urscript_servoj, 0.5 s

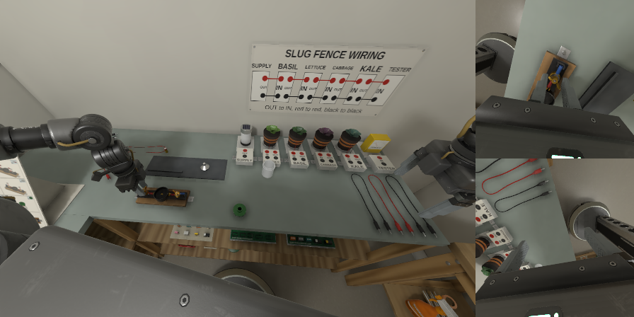R joints 137 49 -127 124 -74 25 -116, 428 -354 271, 0 0 -100, -100 -7 0, 110. L joints 97 77 -114 123 -74 -8 67, 352 470 60, 0 0 -100, 93 38 0, 27. Torso joints 775. Base. Camera 126 19 619, 64 16 -75, 24 -97 0
servoj([2.3958, 0.8585, -2.2252, 2.1595, -1.2962, 0.4293, -2.0229]) # right
rq_move(0) # right
servoj([1.6877, 1.3358, -1.9907, 2.1490, -1.2952, -0.1419, 1.1758]) # left
rq_move(192) # left
set_torso([0.775])
set_base([0.000, 0.000, 0.0000])

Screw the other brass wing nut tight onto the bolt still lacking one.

servoj([2.4011, 0.8563, -2.2283, 2.1585, -1.2948, 0.4336, -2.0231]) # right
servoj([1.7157, 1.3301, -2.0204, 2.1468, -1.2923, -0.1337, -0.0480]) # left
rq_move(255) # left
set_torso([0.774])
set_base([0.000, 0.000, -0.0001])
